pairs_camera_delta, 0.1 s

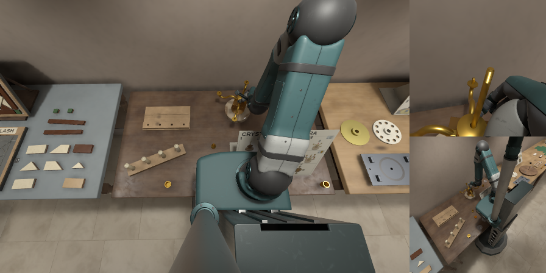R 201 -209 854, -36 3 93, 64 -72 27, 22, tips 13 21 124, 14 71 125, 6 44 63. Base. Head 0 69. Camera 873, 0 -36 -93

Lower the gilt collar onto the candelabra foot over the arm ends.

position x=+1 y=+3 z=+5 rotation rx=+0.1 ry=+0.1 rz=+0.1 grip=-15 thumb thumb_x=+3 thumb_y=+20 thumb_z=-5 index index_x=+3 index_y=-20 index_z=-5 middle middle_x=+0 middle_y=+0 middle_z=+0 | base forward=+0 left=+0 turn_left=+0.0 | head pan=+0.0 tilt=-0.1
